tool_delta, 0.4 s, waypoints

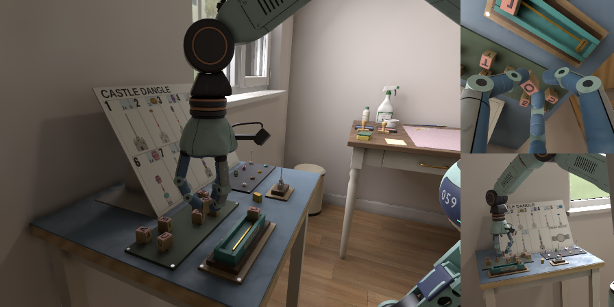R -35 215 432, 0 100 0, -45 0 -89, 21, tips 0 -20 146, 14 8 145, -17 11 146. Camera 296, 0 28 96, 100 -1 0

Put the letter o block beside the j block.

R542478500500501581485t500503499i500500500m502496499
